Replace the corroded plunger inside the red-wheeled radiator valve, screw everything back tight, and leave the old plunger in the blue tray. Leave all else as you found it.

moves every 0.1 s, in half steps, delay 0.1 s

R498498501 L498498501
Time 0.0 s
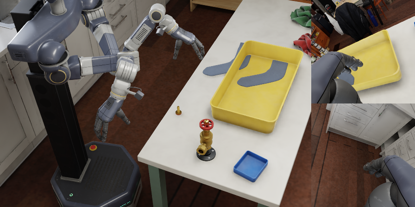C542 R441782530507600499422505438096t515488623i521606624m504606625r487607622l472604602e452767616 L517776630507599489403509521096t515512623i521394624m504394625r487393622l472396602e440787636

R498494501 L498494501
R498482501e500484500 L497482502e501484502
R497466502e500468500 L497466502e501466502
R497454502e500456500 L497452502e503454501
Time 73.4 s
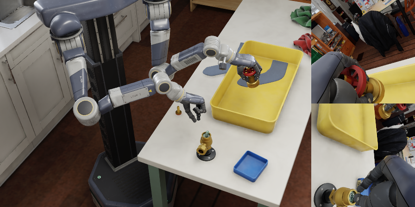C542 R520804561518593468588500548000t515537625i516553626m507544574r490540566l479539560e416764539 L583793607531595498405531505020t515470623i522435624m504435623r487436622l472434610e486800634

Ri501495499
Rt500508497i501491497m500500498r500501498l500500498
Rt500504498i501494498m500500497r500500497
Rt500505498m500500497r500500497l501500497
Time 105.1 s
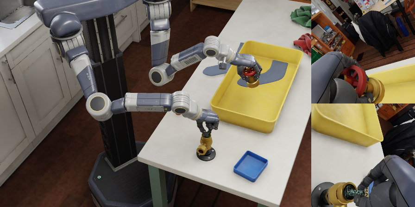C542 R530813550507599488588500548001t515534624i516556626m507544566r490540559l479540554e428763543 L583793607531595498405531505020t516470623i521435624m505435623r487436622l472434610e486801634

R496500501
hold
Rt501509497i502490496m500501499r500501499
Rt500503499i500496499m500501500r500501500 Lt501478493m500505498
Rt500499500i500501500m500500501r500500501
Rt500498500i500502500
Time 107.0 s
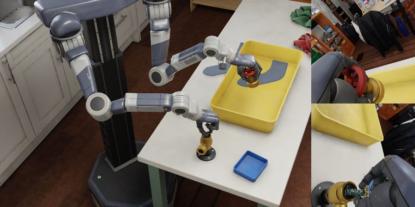C542 R530813550507599488588500548004t515533624i515561626m506543574r490540566l479539560e428763543 L583793607531595498405531505020t515470623i521435624m504435623r487436622l472434610e486801634

R498498501t500502500i501494500
Rt500503499i500496499r500500499l500500499
Rt501508497i501493497m500500498r500500498l500500498
Rt501513495i502489495m500500497r500500497l501500497 Lt502479493i500513496
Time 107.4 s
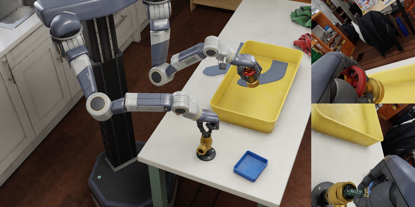C542 R530813550507599488588500548002t515534625i516557626m506543574r490540566l479539560e428763544 L583793607531595498405531505020t515470623i521435624m504435623r487436622l472434610e486801634

Rt501512496r500500497
Rt501512496i502489496m500500497r500500497l501501497 Lt502478492i499514496
Rm500500497r500500497 Lt502476492i499514496
Rm500500497r500500497l500500498
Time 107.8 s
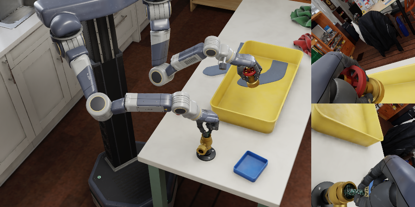C542 R530813550507599488588500548000t515535624i516557625m506544570r491540562l479540556e428763544 L583793607531595498405531505020t515470623i521435624m504435623r487436622l472434610e486801634

Rt501514496i502486495m500500497r500500497l500500498
Rt502523491i504478490m500500497l500500498
R497496502t503529487i505472486m500500497r499501498l500501498 Lt503478492
R497494502t503529487m500500497r499501498l500501498
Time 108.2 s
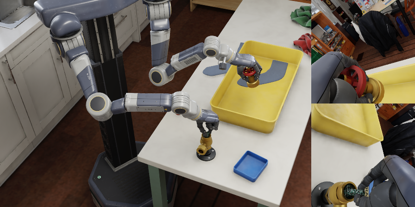C542 R530813550507599488588500548000t515535624i516556625m506544567r491540559l479540554e428763544 L583793607531595498405531505020t515470623i521435624m504435623r487436622l472434610e486801634

R497490499m500500497
R497482499m500501498r500501498 Lt503479493i499513496
R498476501m500501498l500501499
R496472501
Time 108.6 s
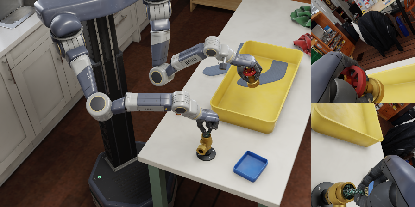C542 R530812550506599488588500548000t516536624i517556625m506545564r490541557l479541552e428763543 L583793607531595498405531505020t515470623i521435624m504435623r487436622l472434610e486801634

R496472501e502482492
R496468501r500502499
R495476503
R497484502
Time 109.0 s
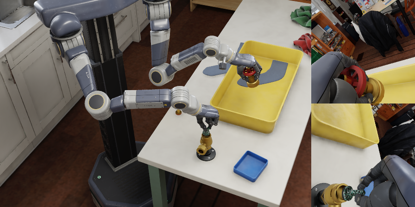C542 R530806550507599487588500548000t514536624i517556625m506545563r490543556l478542551e428760542 L583793607531595498405531505020t515470623i521435624m504435623r487436622l472434610e486801634

R498490501
hold
hold
Rt506528488
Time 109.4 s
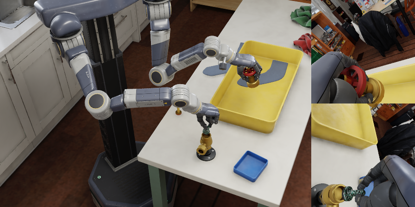C542 R530805550507599488588500548000t514536624i517556625m506545563r490543556l478542551e428759541 L583793607531595498405531505020t515470623i521435624m504435623r487436622l472434610e486801634

hold
hold
R494498502 B500500501
R491498497 B500501502
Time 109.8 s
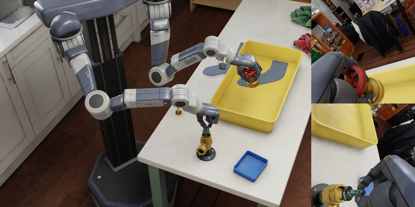C542 R530805550507599488588500548000t514536624i517556625m506545563r490543556l478542551e428759541 L583793607531595498405531505020t515470623i521435624m504435623r487436622l472434610e486801634

R487498494500502500500 B501502504
R484498491500504500500 B501502507
R481498489500504500500 B501502509
R477498487500504500500t507528487 B501503510
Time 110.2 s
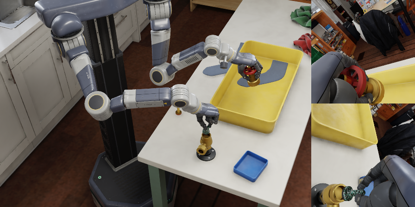C542 R530805550507599488588500548000t514536624i517556625m506545563r490543556l478542551e428760541 L584793609531595498405531503020t515470623i521435624m504435623r487436622l472434610e486801634

R473498484500504500500 B501504511
R469498482500504500500 B502505513
R467498479500506500500 B502505515
R466498477500508500500e466502489 Lt502478493i499514496 B502505517
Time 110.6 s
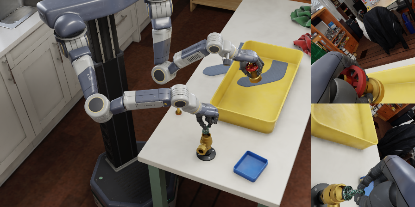C542 R530804550507599488588500548000t516536624i517556625m506545563r490543556l478542551e428761539 L587793615531595500405531500020t515470623i521435624m504435623r487436622l472434610e489801637

R462498475500508500500e463502488 B502505518
R459496474500506500500e462506489 B502506519
R455498472500506500500e460508491 B502507520
R454498471500508500500e458508492 B503507521
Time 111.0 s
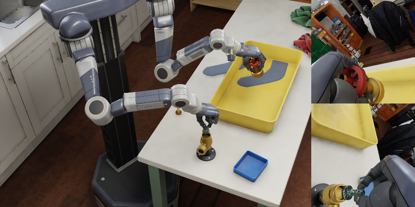C542 R530805550507599488588500548000t516536624i517556625m506545563r490543556l478542551e428762537 L591793625531595501405531495020t515470623i521435624m504435623r487436622l472434610e492801640

R454498471500510500500e457508493 B503507522
R453500469501510502500e455508494 B503507523
R450500468501508502500e453508495 B502508524
R449498467500508500500e452508496 B503508524
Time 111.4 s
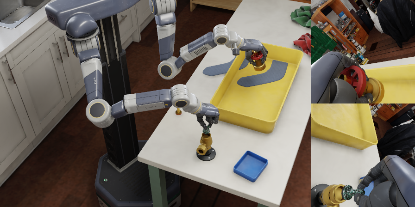C542 R530805550507599488588500548000t516536624i517556625m506545563r490543556l478542551e429764536 L596793636531595503406531488020t515470623i521435624m504435623r487436622l472434610e495801645

R449498467500510500500e452508496 B503508524
R449498467500510500500e452508496 B503507524
R449498467498508501500 B502507524
R449498467498508501500 B503508524
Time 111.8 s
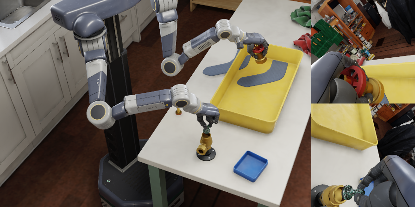C542 R530805550507599488587500548000t516536624i517556625m506545563r490543556l478542551e429766535 L600793650530595506407531481020t515470623i521435624m504435623r487436622l472434610e499801651

R450498468500510500500 B503508523
R453498469500510500500 B503507522
R454498471500508500500 B502507522
R454498471500508500500e458502502 B502507522
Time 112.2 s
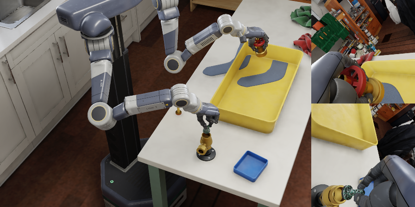C542 R531804550507599488588500548000t516536624i517556625m506545563r490543556l478542551e430769536 L603793662530595508408531475020t515470623i521435624m504435623r487436622l472434610e502801656

R458498473500508500500e460500500 B502507521
R461498473500508500500e463502503 B503506519
R462500475501506502500 B502506518
R465500476501506502500 B502505517
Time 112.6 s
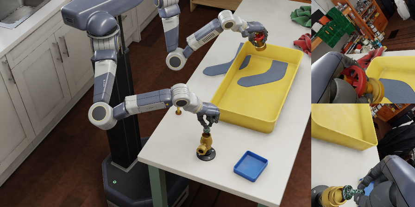C542 R531804551507599488587500549000t516536624i517556625m506545563r490543556l478542551e430770537 L605793674529595510410531469020t515470623i521435624m504435623r487436622l472434610e504801661

R467498479500506500500 B502505515
R471498481498506501500 B502504513
R475498483 B501504512
R477498487500504500500 B501503511
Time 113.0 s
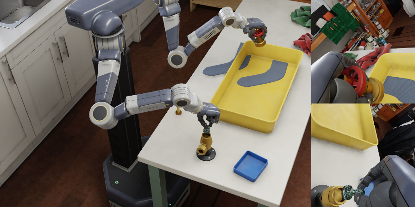C542 R531805551506599488587500549000t516536624i517556625m506545563r490543556l478542551e431771539 L606793682529595511412531465020t515470623i521435624m504435623r487436622l472434610e506801665

R481498489 B501503509
R486500493500502500500 B501502507
R489498495500502500500 B501501505
R493498497
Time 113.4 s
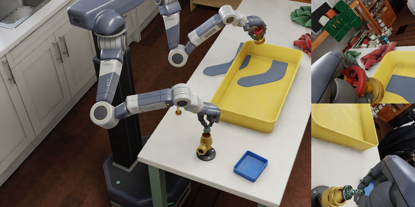C542 R531805551507599488587500549000t516536624i517556625m506545563r490543556l478542551e431772540 L606793686529595512412531463020t515470623i521435624m504435623r487436622l472434610e507801668

hold
hold
R496498501
hold
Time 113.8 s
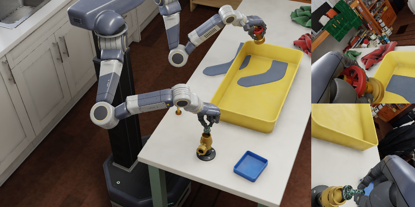C542 R531805551507599488587500549000t516536624i517556625m506545563r490543556l478542551e432772540 L606793686529595512413531463020t515470623i521435624m504435623r487436622l472434610e507801668

hold
R500498500
R509498496
R524496489
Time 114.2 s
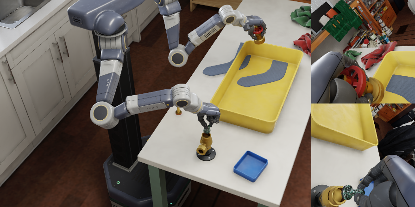C542 R531805550507599488587500549000t516536624i517556625m506545563r490543556l478542551e431772540 L606793686529595512413531463020t515470623i521435624m504435623r487436622l472434610e507801668

R541494478
R555494471
R564498467499498498500
R570504465497496495500e564480491
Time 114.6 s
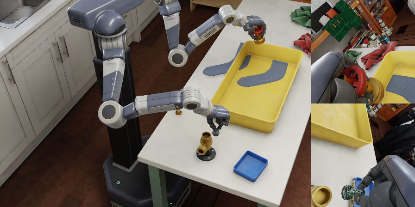C542 R541804545507599488587500549000t516536624i517556625m506545563r490543556l478542551e440769538 L606793686529595512413531463020t515470623i521435624m504435623r487436622l472434610e507801668

R573514461492490488500e561486498
R573528461489482483500e558498507
R569542463484476479500
R565550464483474478500
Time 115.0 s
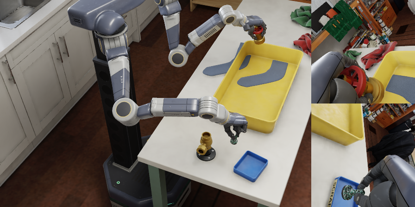C542 R558809536516597484581496558000t516536624i517556625m506545563r490543556l478542551e453767537 L606793686528595512413531463020t515470623i521435624m504435623r487436622l472434610e507801668

R556552468485474477500
R544550476487478480500 Lt501478493i500513496
R524550486492488488500
R508548497497496495500
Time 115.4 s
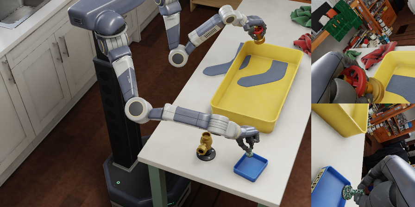C542 R571820529533592478569492572000t516536624i517556625m506545563r490543556l478542551e464770543 L606793686528595512413531463020t515470623i521435624m504435623r487436622l472434610e507801668

R500538500
R498522501
R497508502
hold
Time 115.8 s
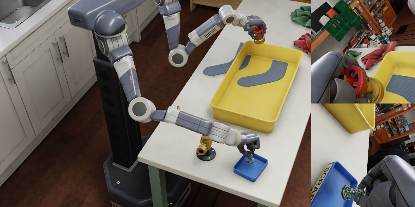C542 R571827529534591478569492572000t516536624i517556625m506545563r490543556l478542551e466773546 L606793686529595512413531463020t514470623i521435624m504435623r487436622l472434610e507801668

hold
hold
Lt503478493
hold
R499496503
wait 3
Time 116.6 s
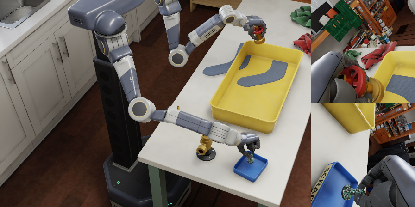C542 R571827529534591478569492572000t516536624i517556625m506545563r490543556l478542551e466773546 L606793686528595512413531463020t514470623i521435624m504435623r487436622l472434610e507801668

R497510502
R497524502 Lt504478493
R497534502
R498536501e514502510
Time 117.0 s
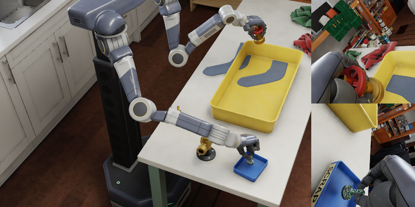C542 R571831529534591478569492572000t516536624i517556625m506545563r490543556l478542551e467774547 L606793686528595512413531463020t514470623i521435624m504435623r487436622l472434610e507801668

R497530502
R497518502
R497512502
R497510502t503521492i503478490
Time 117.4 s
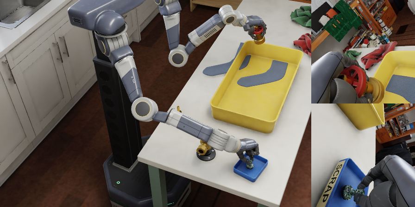C542 R571837529534591478569492572000t516536624i517556625m506545563r490543556l478542551e469775548 L606793686528595512413531463020t515470623i521435624m504435623r487436622l472434610e507801668

Rt501507498i501492498
Rt500499500i499501500
R497502499t500498500i498502500
Rt501497500i499503499
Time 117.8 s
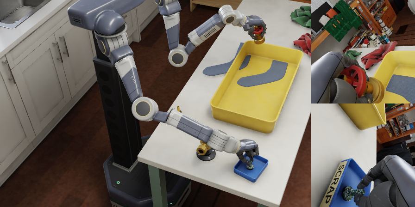C542 R571838529534591478569492572002t515535624i517558626m506545563r490543556l478542551e469775549 L606793687528595512413531463020t515470623i521435624m504435623r487436622l472434610e507801668

Rt501496500i500503499
Rt500492500i499509499m500499505r500498504l501498502
Ri499507500m500499504r500499503l501497503
Rt499496500m500499508r500498507l500498505
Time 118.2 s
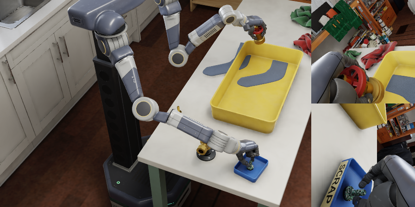C542 R571839529534591478569492572010t516529624i516564625m506544565r490542558l479541552e469775549 L606793686528595512413531463020t515470623i521435624m504435623r487436622l472434610e507801668

Rm500500504r500499504
Rm500501504l500500502
Rm500500502r500500502l501500502
Rm500500502
Rm500500502r500500502
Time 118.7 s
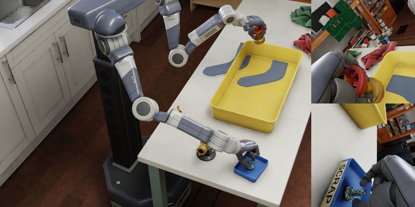C542 R571838529534591478569492572014t515527624i516567625m506544572r490541564l479539557e469775549 L606793686528595512413531463020t515470623i521435624m504435623r487436622l472434610e507801668

Rm500500502r500500502l500500502
R497494502m500500502
R497482502 Lt504478493m501504499
R498466501r500499501
R498446501
